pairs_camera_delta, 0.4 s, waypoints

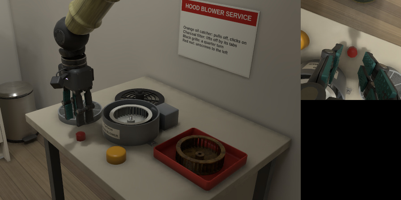R -200 41 931, -2 90 44, -72 -32 62, 42. Camera 532, 2 -90 -44

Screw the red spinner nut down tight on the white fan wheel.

position x=-6 y=+5 z=+2 rotation rx=-0.1 ry=-3.5 rz=-1.5
